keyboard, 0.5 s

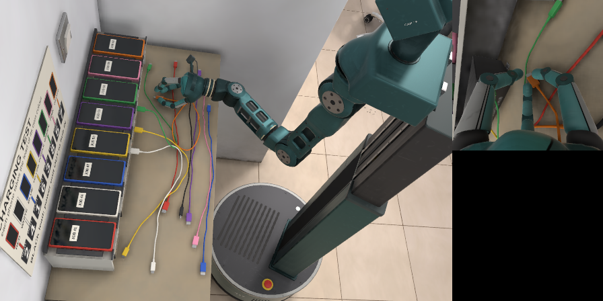R -16 1197 853, -84 54 9, 53 84 -6, 22, tips 0 -18 152, 15 9 152, -19 11 153. Base. Camera 1228, 15 87 47, 99 -17 0

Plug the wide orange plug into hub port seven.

> f3 s2 x2 middle 1 -1 -1
